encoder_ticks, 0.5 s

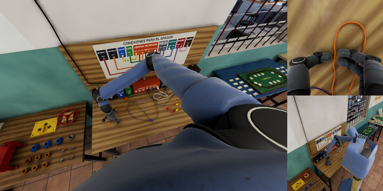R joints 74 8 -112 100 -69 -20 150, 545 119 2, 0 0 -100, 85 53 0, 17, tips 0 -20 158, 15 19 160, -15 19 159. Torso joints 879. Base. Head -20 54. Camera 126 -28 884, 55 -20 -81, -34 -94 0
2886,2135,775,3187,1265,1820,3755,17,0,-20,158,15,19,160,-15,19,159,879,0,0,2048,1820,2663

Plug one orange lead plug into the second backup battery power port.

2884,2135,774,3186,1266,1820,3754,3,0,-14,158,15,10,160,-15,12,160,878,0,0,2048,1821,2663
